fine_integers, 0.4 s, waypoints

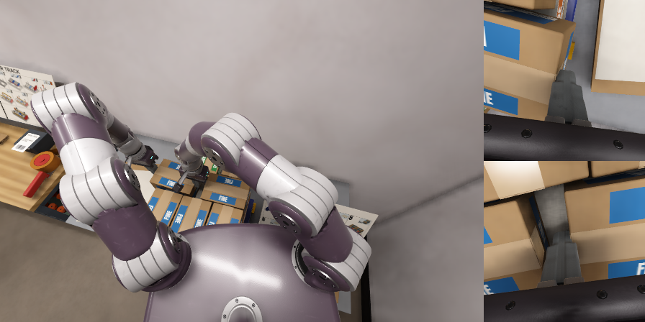R 353 177 277, 1 5 -100, 27 96 5, 0. L 408 359 282, -3 -15 -99, 27 95 -15, 0. Base. Head 0 58. Camera 12 3 995, 53 0 -85, 0 -100 0
35260,17698,27674,-4286,-31097,-826,0,40765,35922,28173,-4323,-30950,2346,0,0,0,0,-7,10134

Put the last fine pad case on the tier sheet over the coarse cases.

35678,18188,27471,-3759,-31379,-1145,0,39871,35428,27647,-3765,-30951,2647,0,-3,2,-6,-30,10126
